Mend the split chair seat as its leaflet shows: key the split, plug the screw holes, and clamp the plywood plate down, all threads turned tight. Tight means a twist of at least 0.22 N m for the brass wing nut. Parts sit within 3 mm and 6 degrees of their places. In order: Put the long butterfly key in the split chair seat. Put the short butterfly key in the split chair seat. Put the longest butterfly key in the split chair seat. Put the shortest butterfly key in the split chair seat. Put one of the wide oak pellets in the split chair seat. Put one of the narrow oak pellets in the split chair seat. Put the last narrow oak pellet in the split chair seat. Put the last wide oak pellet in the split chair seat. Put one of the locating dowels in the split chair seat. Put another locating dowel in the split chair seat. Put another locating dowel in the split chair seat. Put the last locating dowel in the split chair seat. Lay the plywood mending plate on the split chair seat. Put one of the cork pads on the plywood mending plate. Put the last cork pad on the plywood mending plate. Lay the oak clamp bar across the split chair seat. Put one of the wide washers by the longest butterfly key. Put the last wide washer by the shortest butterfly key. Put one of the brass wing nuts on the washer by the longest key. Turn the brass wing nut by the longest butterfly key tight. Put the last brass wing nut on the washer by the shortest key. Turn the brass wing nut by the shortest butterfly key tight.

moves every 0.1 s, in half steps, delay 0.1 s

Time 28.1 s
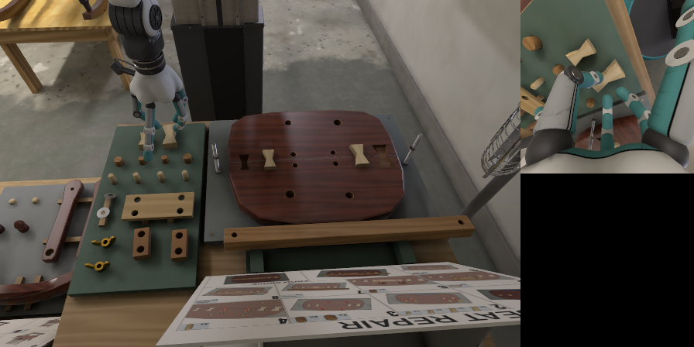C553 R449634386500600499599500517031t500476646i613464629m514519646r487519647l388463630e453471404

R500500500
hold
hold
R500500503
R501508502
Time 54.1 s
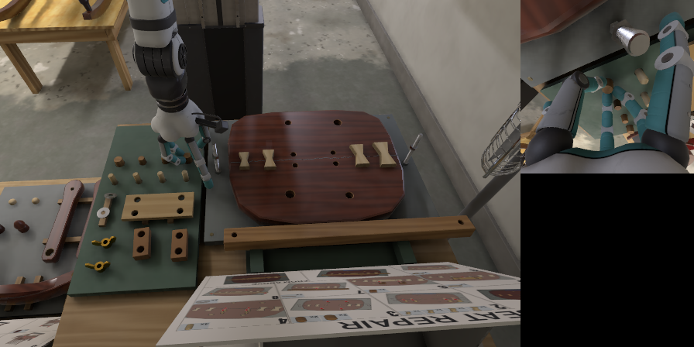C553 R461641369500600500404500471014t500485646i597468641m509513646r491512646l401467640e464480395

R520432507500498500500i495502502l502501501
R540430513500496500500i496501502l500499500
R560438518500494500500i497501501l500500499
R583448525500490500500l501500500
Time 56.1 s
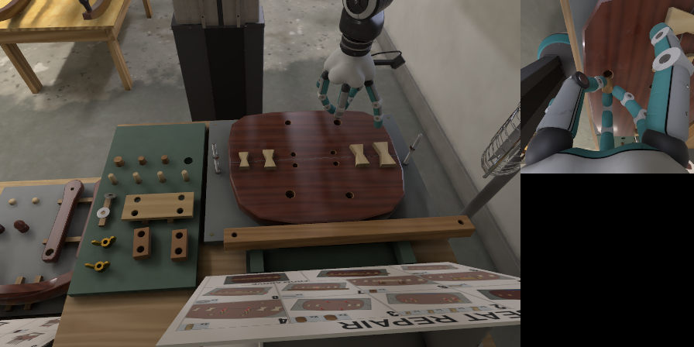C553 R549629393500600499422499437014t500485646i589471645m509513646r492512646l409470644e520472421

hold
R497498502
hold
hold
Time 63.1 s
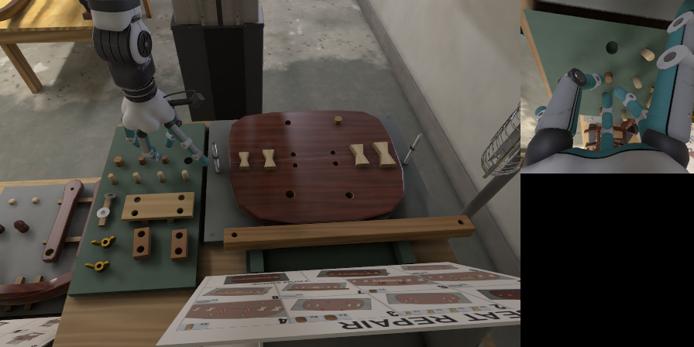C553 R448636368500600500431500428023t500480646i611464631m511516646r489516646l389464631e455477399

R500526500
R498520501
R500514503
hold
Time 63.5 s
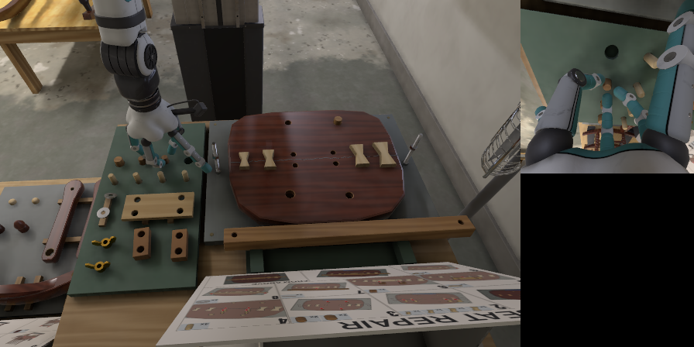C553 R448642368500600500432499427023t500480646i611464631m511516646r489516646l389464631e455481396

R498500501
R498498501
hold
Rt500501500i502499498m500499500l498499498
Rt500504500m498497500r502497500
Rt500504500
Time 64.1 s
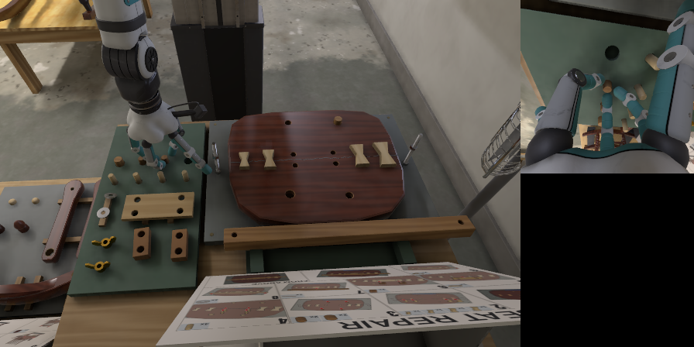C553 R448643368500600500432499427022t500481646i611464631m511516646r489516646l389464631e454482396

Rt500504500m498497500l499500499
Rt500504500m498496500r502497500
Rt500504500m498496500r502497500
Rm499498500r502497500
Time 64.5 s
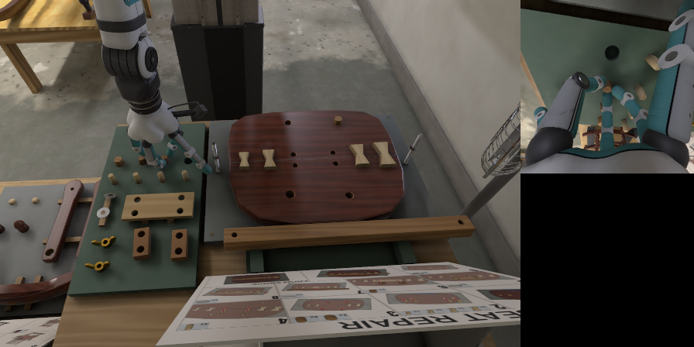C553 R448643368500600500432499427014t500486647i611464631m509512647r491513646l388464630e454482396

Rt500502499m499499499r501499500
Rt500506496i499500500m496495496r503496497l501500500
Rt500511493i496501503m494492494r505493494l503501503
Rt500512493i494502505m493491494r506492494l506502505
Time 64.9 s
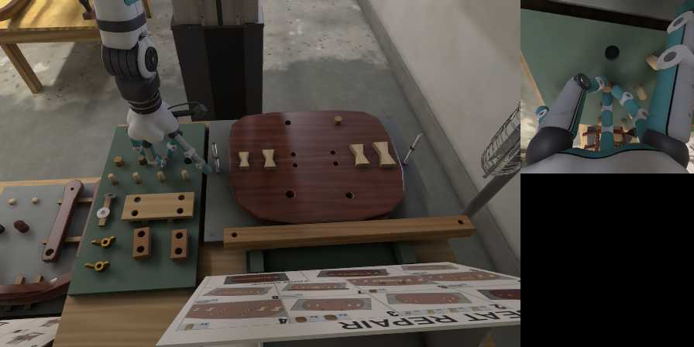C553 R448643368500600500432499427011t500487646i609464632m508511646r492511646l391464632e454482396

Ri495502504m494492495l506502505
Ri497501502l506502504
Ri498501501l505502504
R500496503l504501503
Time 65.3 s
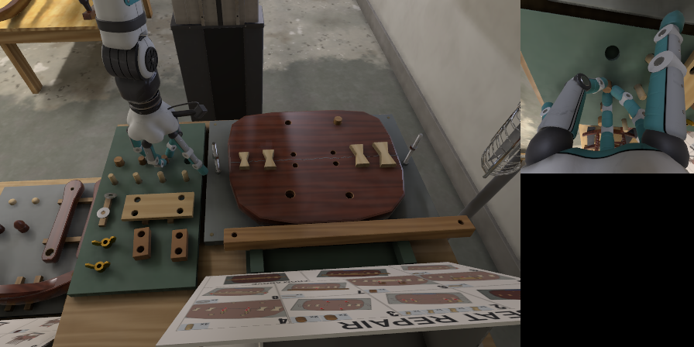C553 R448643368500600500432499427010t500488646i599468641m508511646r492511646l398467638e454482396

R500482503l504501503
R500464503i503499498l501500501
R501440502
R504420502
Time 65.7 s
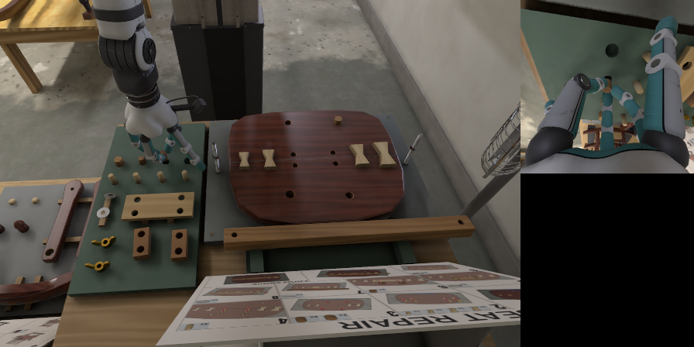C553 R448638368500600500432499427010t500488646i596469643m508511646r492511646l401468641e455479398

R512402506
R522396509
R535410514
R551432519
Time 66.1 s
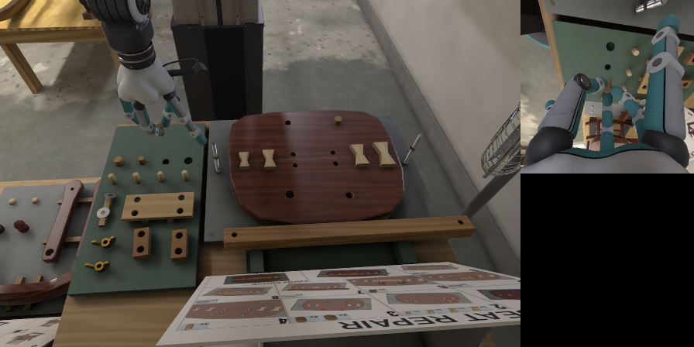C553 R452617369499600499432499427010t500488646i597469642m508511646r492511646l401468641e459463410

R572462524
R590486531
R605498537
R615500542
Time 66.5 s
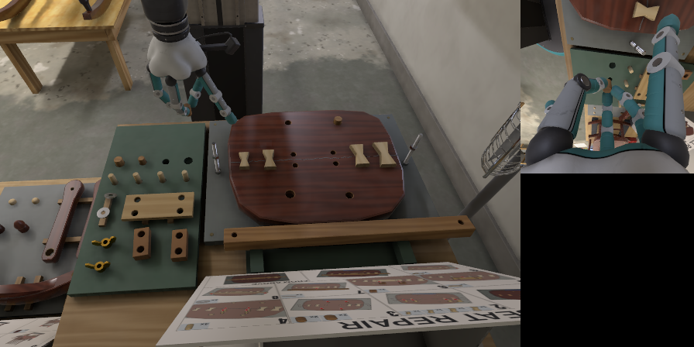C553 R469610375499600499432499427010t500488646i597469642m508511646r492511646l401468641e468456418

R618500542
R618500542
R615500542
R611500540
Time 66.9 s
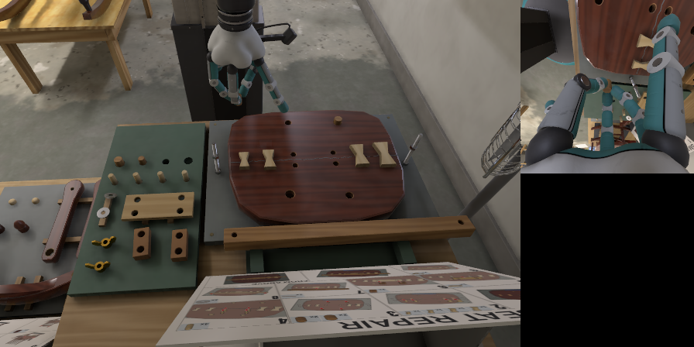C553 R495610384499600499432499427010t500488646i597469642m508511646r492511646l402468641e482454422

R599508536
R583520531
R561544522
R542566514499500498500
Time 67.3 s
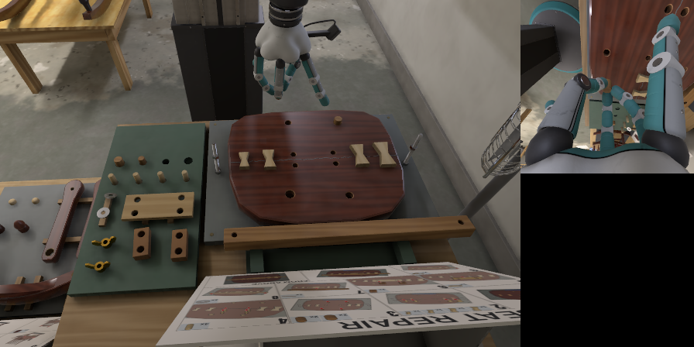C553 R515614391499600499432499427010t500488646i597469642m508511646r492511646l402468641e495456425

R523570508
R511560504
R501544504
R498530504
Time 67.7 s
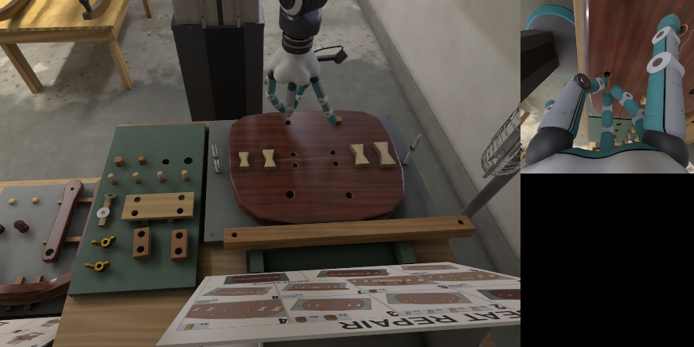C553 R520628392499600499432498427010t500488646i597469642m508511646r492511646l402468641e505466416

R497514502
Rt500510494m495491494
hold
hold
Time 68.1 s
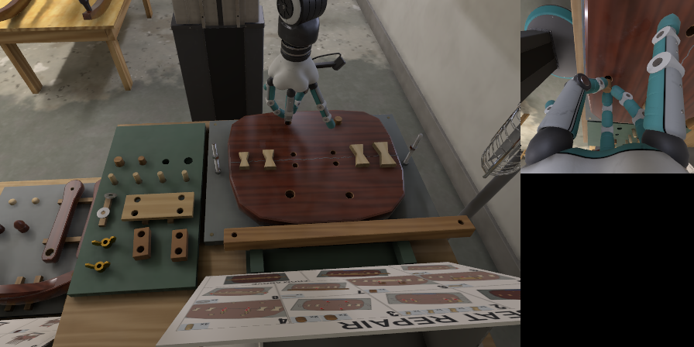C553 R520631392499600499432499427010t500488646i597469642m508511646r492511646l402468641e507469414

R498500501
R500504500500500497500
R499508498499500496500
R497508500
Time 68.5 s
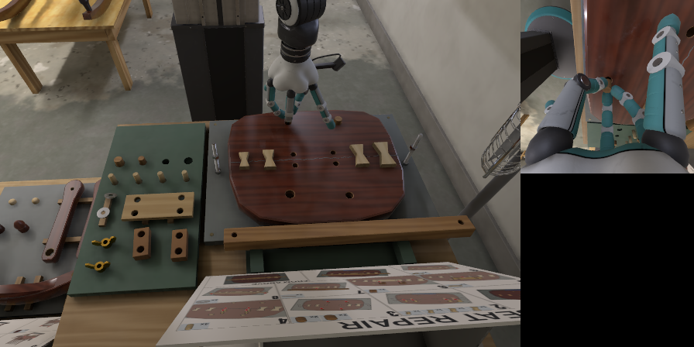C553 R520632392500600499432500427010t500488646i598469642m508510646r492511646l402468641e507470413

R498508501
R500510503
R498510501
R498510501
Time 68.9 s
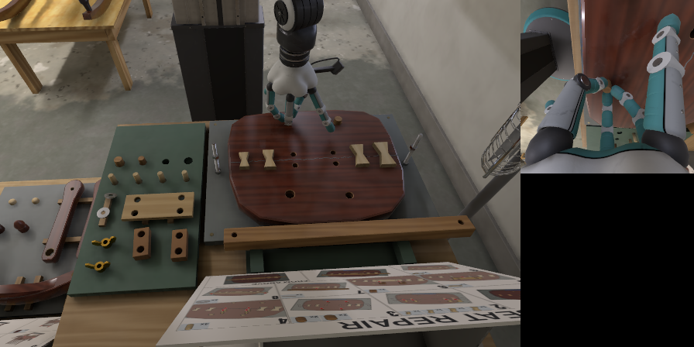C553 R520634392501600499432500427010t500488646i598469642m508510646r492511646l402468641e507472412

R497508502
R497504502
hold
R498498501
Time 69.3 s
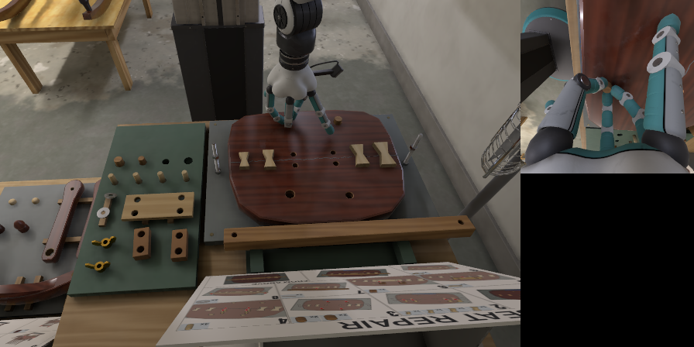C553 R520635392501600499432500427010t500488646i598469642m508510646r492511646l402468641e508473411

hold
hold
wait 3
Rt500506497i501500499m497496497r503496497l499500500
Rt500501500i501500500m500499500r500499500
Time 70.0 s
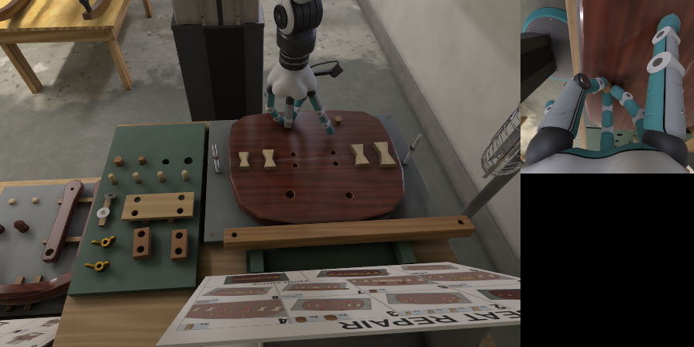C553 R520635392501600499432500427010t500488646i597469642m508511646r492511646l402468641e508473411

Rt500499500m501500500r500501500
Rm501500500r500501500
Rt500499499m500501499r500501499l501500501
Rt500499500i499500501m500501500r499501500l500500501
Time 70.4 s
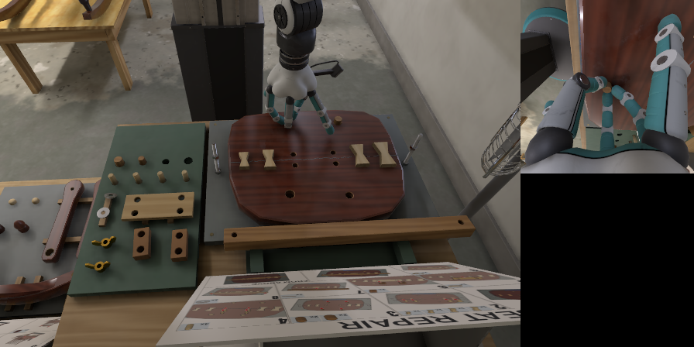C553 R520635392501600499432500427013t500486646i598469641m509512646r491513646l401468641e508473411

Rt500496500i500500501m502503500r497503500l499500500
Rt500496500i501500500r498502500
Rt500496500r499501500
Rt500499500
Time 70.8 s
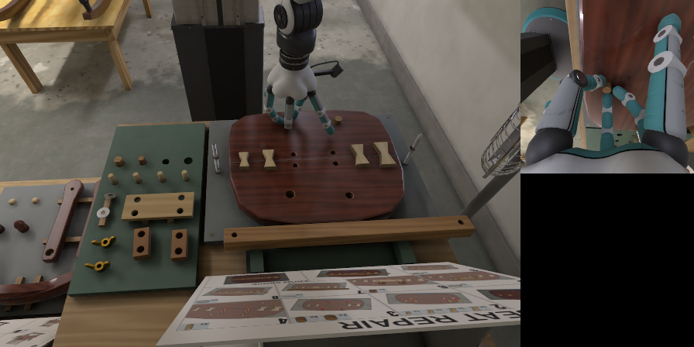C553 R520635392501600499432500427020t500482646i598469641m511515646r489515646l401468640e508473411

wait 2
R497492502
R497476502
R489456498i506497495l494498496
R470440493t500499500i509497493l491497493
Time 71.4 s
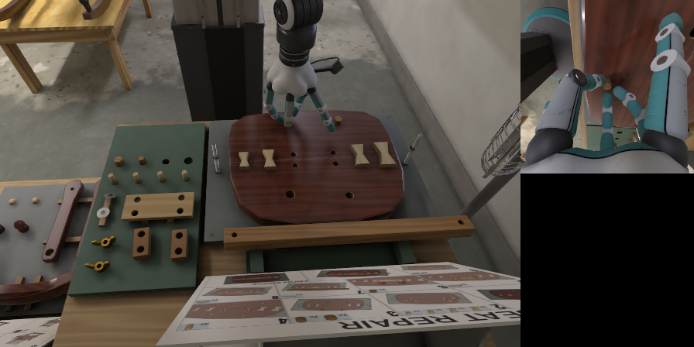C553 R520632392501600499432500427020t500482646i599468641m511515646r489515646l400468640e507471412

R442440486500498500500t500499501i509497493r499501501
R411452477500496500500i509497493l493498494
R387470469501492502500m500501500l495498495
R376484467501490502500i504499496l496498496
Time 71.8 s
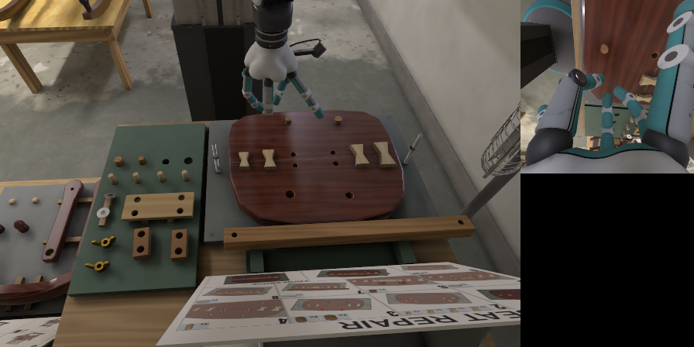C553 R505621387501600499433500426022t500481647i610464632m511515646r489516647l391465633e495462416

R373494467501488502500
R372498465501486502500i503499497
R371500463500486503500l499500499
R371500466500486503500
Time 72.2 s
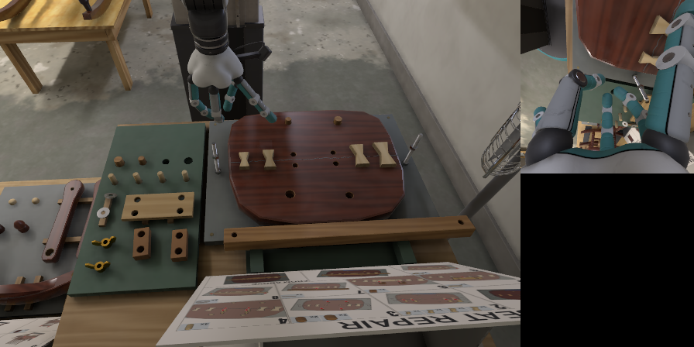C553 R478620380501600500441501419022t500481647i610465632m511516646r489516647l388463630e477460413

R371502466500486503500
R372508465501486502500
R381518466500488503500
R395532473500492503500
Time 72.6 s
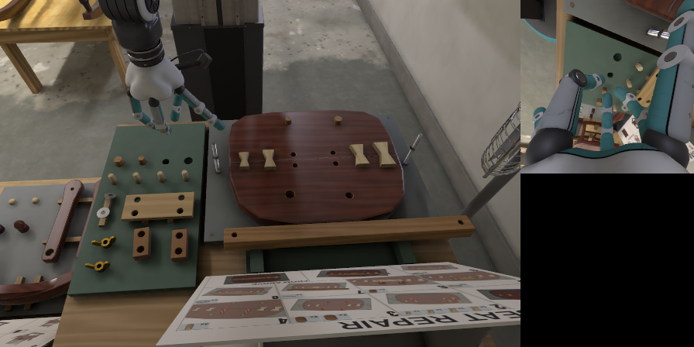C553 R451621372501600500449501414022t500481647i611464631m511516646r489516647l387463629e460463410

R419546478500494503500
R448554486
R472552493
R488540497
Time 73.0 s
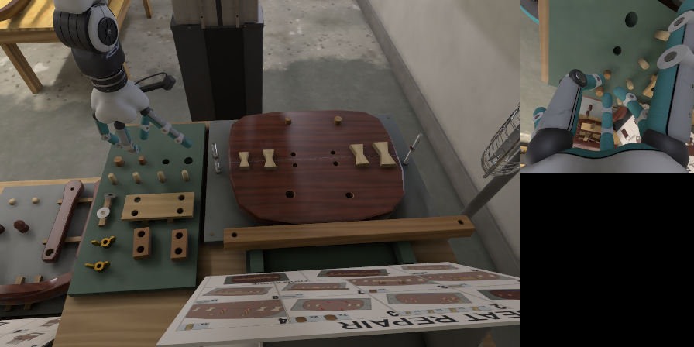C553 R436631368500600501453501412022t500481647i611464631m511516646r489516647l387463629e449473404

R496524501
hold
hold
hold
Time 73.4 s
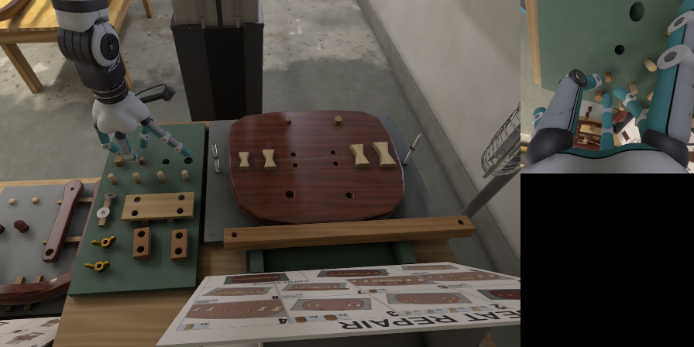C553 R435636367500600500453500412022t500481647i611464631m511516646r489516647l387463629e447478401

hold
R501510502
R501520502
R501524502
R501524502
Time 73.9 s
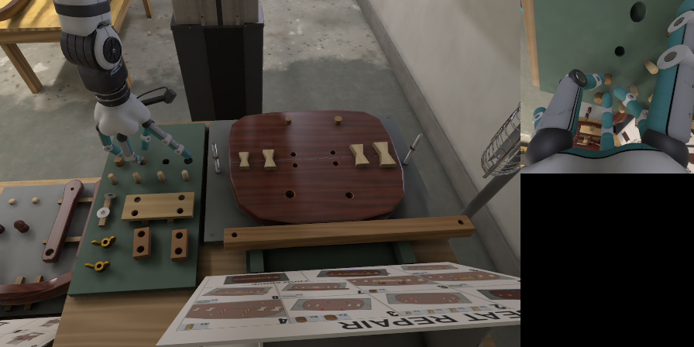C553 R435638367500600500453500412022t500481647i611464631m511516646r489516647l387463629e446479400

R501520502
R501514502499500498500
R500506503
hold
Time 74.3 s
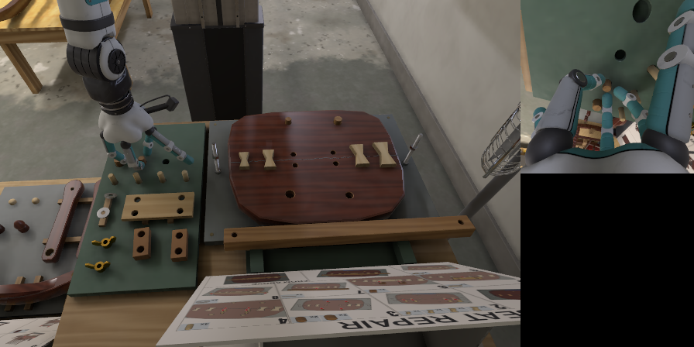C553 R435642367500600500453500412022t500481647i611464631m511516646r489516647l387463629e446483397

hold
hold
Rt500504500i502499498m499498500r502497500
Rt500505500m498496500r503496500
Rt500506500r503496500
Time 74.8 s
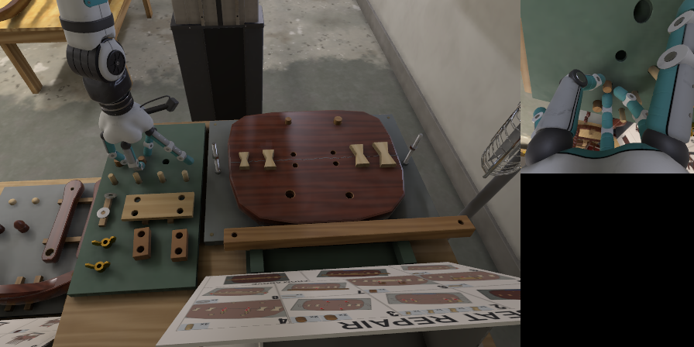C553 R435643367500600500453500412021t500482647i611464631m511515646r489515647l387463629e445483397

Rt500506500m497496500r503495500
Rt500506500m497496500r503495500
Rt500502499m499499500r501498499
Rt500506496i499500500m497496497r504495496l502501502
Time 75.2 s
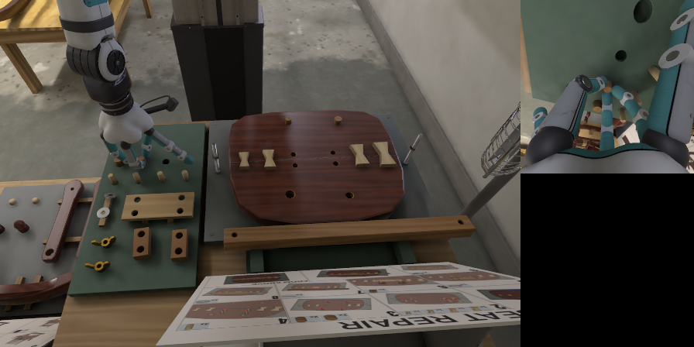C553 R435643367500600500453500412012t500487648i612464630m509512647r491511648l387463629e446483398

Rt500511492i496501503m495493494r506492493l506502505
Rt500513492i494502505m494491494r507491493
Ri494502505l506502505
Ri496501503l506502505
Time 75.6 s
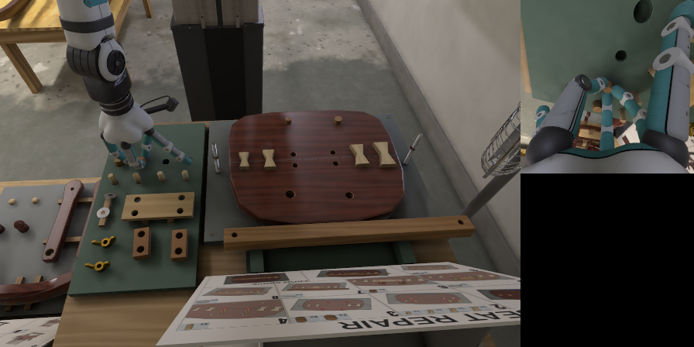C553 R435643367500600500453500412010t500488646i605466636m509511646r492511647l392465633e445483397

Rt500511493m493492494l506502505
Ri499501501l506502504
Rl506502504
R501490502l507502504
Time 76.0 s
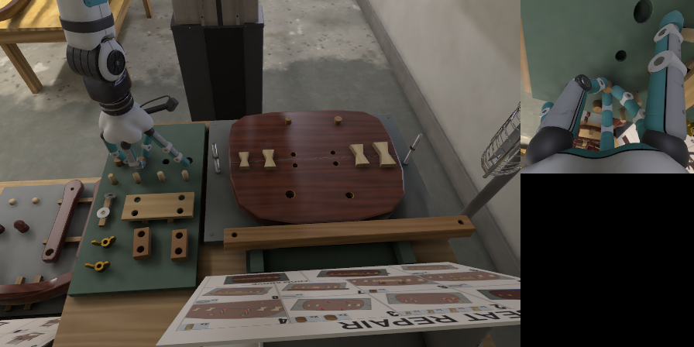C553 R435643367500600500453500412010t500488646i599468640m509511646r492511647l399467638e445483397

R501474502l507502504
R503452500l507502504
R509432498t500511494l506502503
R526422495
